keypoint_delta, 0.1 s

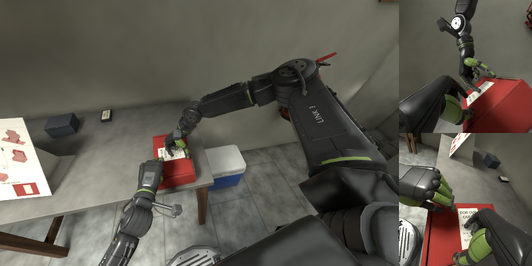R -94 528 383, 14 96 -24, -92 21 32, 42, tips 15 2 124, 15 76 126, 6 43 75, -10 40 66, -21 39 59. L -150 522 322, -2 73 68, -5 68 -73, 12, tips 16 -28 124, 15 -67 126, 6 -43 74, -10 -40 66, -21 -39 59. Base. Camera 623, 0 72 70, 100 0 0

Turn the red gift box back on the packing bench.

R477504488508497496496502499t500500500i501515500m500500500r500500500l499500500 L498509501496516482499486516t493523501i500500500m500500500r500500500l501501499 B500500500
